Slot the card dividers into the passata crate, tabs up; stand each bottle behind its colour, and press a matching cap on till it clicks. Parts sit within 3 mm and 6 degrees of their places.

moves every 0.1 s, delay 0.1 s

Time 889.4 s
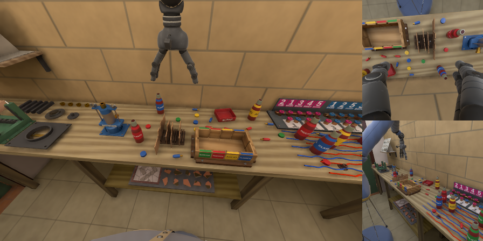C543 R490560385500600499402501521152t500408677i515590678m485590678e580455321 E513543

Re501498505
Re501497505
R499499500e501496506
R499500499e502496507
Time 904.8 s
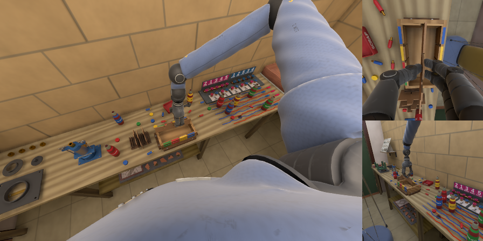C557 R492684367496600492536494407000t500489676i515510678m485510678e585541390 E485557

R500507499500499499500
R499500499
hold
R500499498501500500500
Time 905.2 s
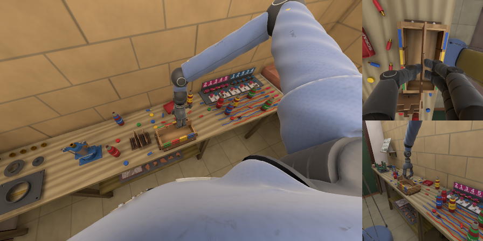C557 R494689367497600492539494408000t500489676i515510678m485510678e586545390 E485557

hold
hold
hold
hold
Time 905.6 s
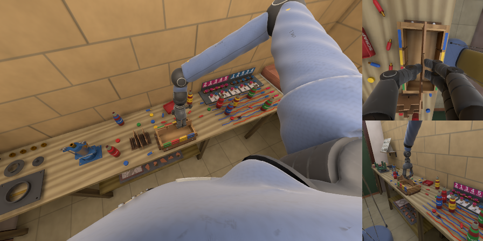C557 R494689367497600493539495408000t500489676i515510678m485510678e586545390 E485557

R499498499
R498498499
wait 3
R499500498
R499501497499500499500
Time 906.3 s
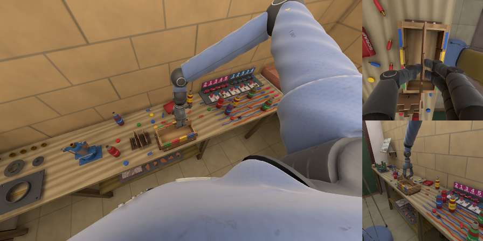C557 R493689367497600493539495408000t500489676i515510678m485510678e586545390 E485557

R499503497
R499504498
R501504499
R502503500
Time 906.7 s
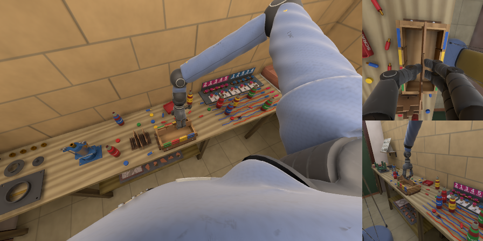C557 R493691367498600492539493408000t500489676i515510678m485510678e584546391 E485557

R502503500
R500504499501499499500
R499504498501499498500
R497504498501500497500
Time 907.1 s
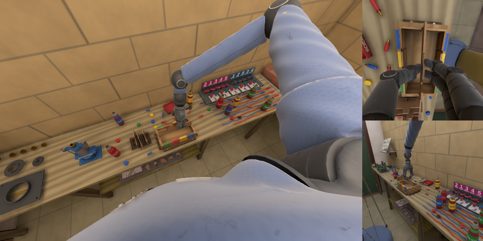C557 R494693367498600492540493408000t500489676i515510678m485510678e584547391 E485557

R496503498
R497502498501500499500
R499499499501500499500
hold
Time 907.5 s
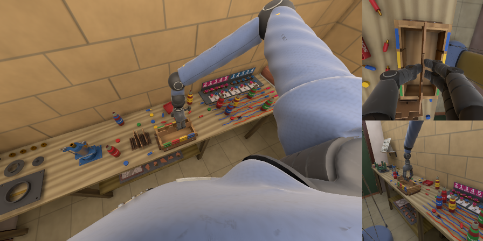C557 R493695367501600493540493408000t500489676i515510678m485510678e581548391 E485557

hold
R499501498t500513494i500489495m500489495
R498503498t500514494i500488495m500488495
R498505498501500499500
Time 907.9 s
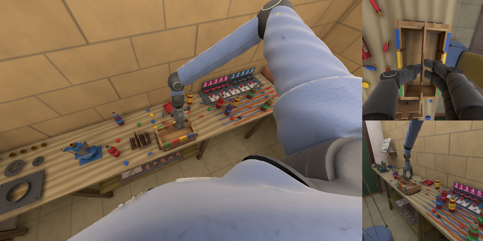C557 R493695367502600494540493408000t500489676i515510678m485510678e580548392 E485557

R498506498
R498508498
R499510498
R499513498
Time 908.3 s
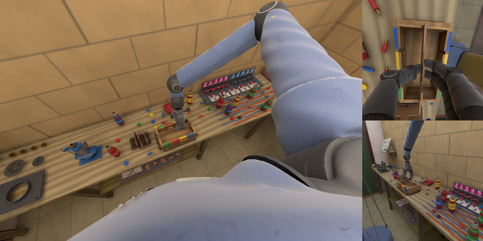C557 R493698367503600494539494408000t500489676i515510678m485510678e578550392 E485557

R499515499e503518499
R499514499e506524497
R499513498e507523497
R499510499e503514498
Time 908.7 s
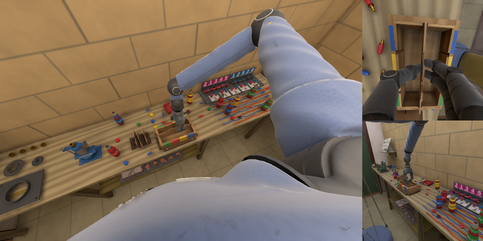C557 R493704366503600494540493408000t500489676i515510678m485510678e578557392 E485557

R499510498500500500500e501511499
R498505499e501507499
R499503499
hold
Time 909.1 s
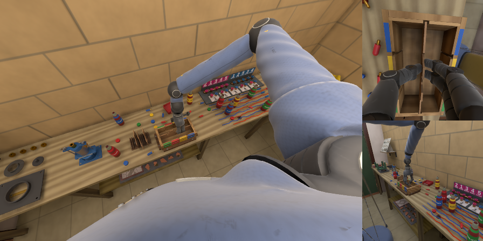C557 R493708366503600494540493408000t500489676i515510677m485510678e578562391 E485557

hold
Rt500510495i500491496m500491496
Rt500504499i500497499m500497499
R499499499t500499500i500501500m500501500
Rt500498500i500502500m500502500
Rt500497500i500503500m500503500
Rt500496500i500504500m500504500
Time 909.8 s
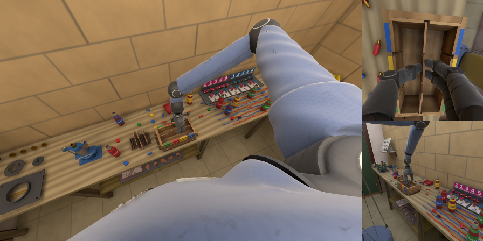C557 R493709367503600494540493408002t500487676i515512678m485512678e579562391 E485557

hold
Rm500503500
Rt500498500i500502500
hold
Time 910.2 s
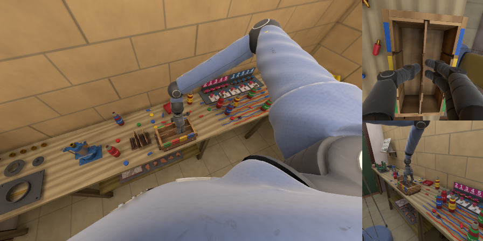C557 R493709367502600494540493408010t500483676i515515678m485516678e579562391 E485557

hold
R500499498
hold
hold
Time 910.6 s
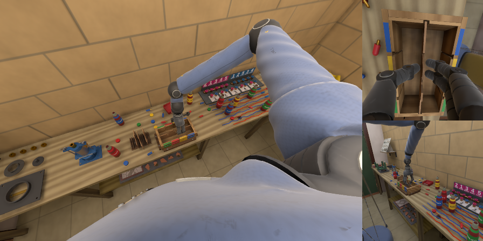C557 R493709366502600494540493408012t500482676i515517678m485516678e579562391 E485557

hold
R500492499
R499485499
R499474499500496500500
R497466498500492500500
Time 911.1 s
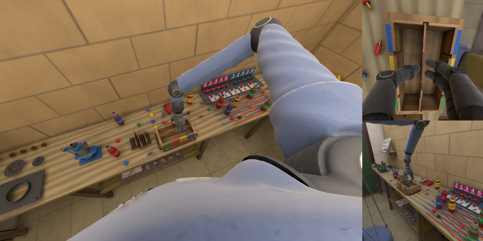C557 R493706367502600494540494408012t500482676i515517678m485516678e580561391 E485557

R490465499501487500500
R481472497501483500500e481478504
R473484498501481500500e471485505
R469494498501481500500e467493506
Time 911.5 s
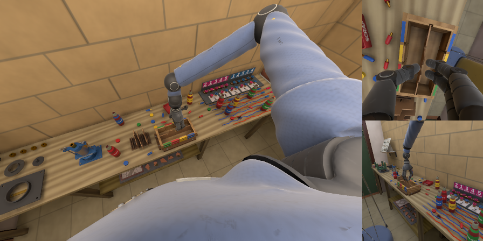C557 R489693366503600495555495417012t500482676i515517678m485516678e576551392 E485557

R471500497500482500500
R472499498500482500500
R474501497501481500500
R474500497501481501500
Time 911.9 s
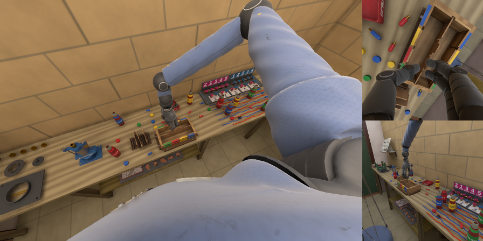C557 R479692366504600497574495433012t500482676i515517678m485516678e563549394 E485557

R474499497501482501500
R474499498501482501500
R474500498500481501500e474497500
R475500498500481501500
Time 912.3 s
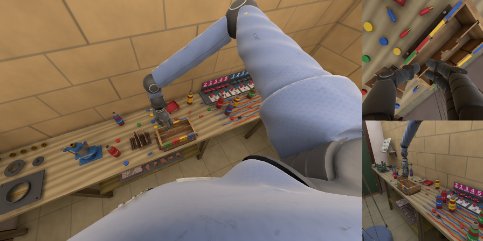C557 R466693365503600499591496459012t500482676i515517678m485516678e550548394 E485557

R475500498501482501500
R475501497501482501500
R474499497500482501500
R474499498500482501500
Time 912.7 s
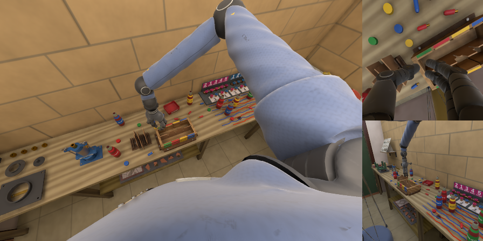C557 R456695365502600500599497485012t500482676i515517678m485516678e539548394 E485557

R472500498500481501500
R471500498500481501500
R470500497500482501500
R468500497501482501500e470495494
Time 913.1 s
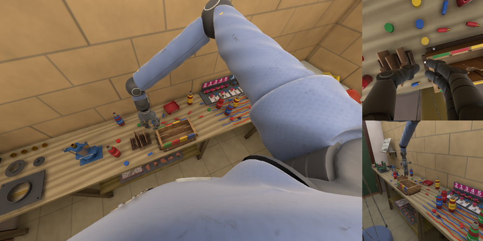C557 R444695364502600499599499513012t500482676i515517678m485516678e528547392 E485557

R467500498501483501500
R468499497500485501500
R476499498500489500500
R485500498500494500500
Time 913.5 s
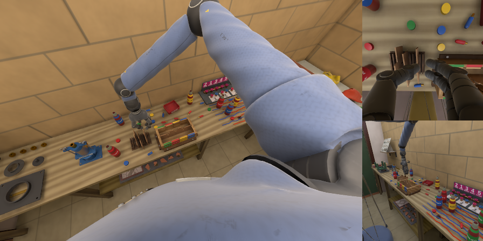C557 R431694363501600500593500537012t500482676i515517678m485516678e516544389 E485557

R493499499
R497499498500499501500
hold
hold
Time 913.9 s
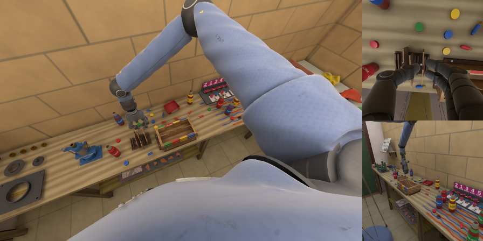C557 R427694363500600500590500543012t500482676i515517678m485516678e512544388 E485557

hold
hold
R500505499
R501512499
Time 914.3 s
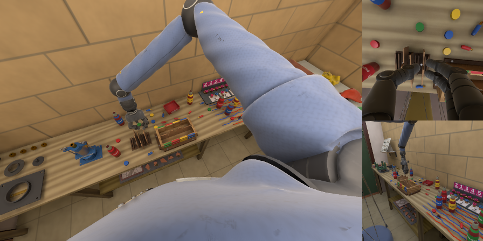C557 R427695363500600500590500543012t500482676i515517678m485516678e512544388 E485557

R501521499
R500526499
R500524499
R501518499
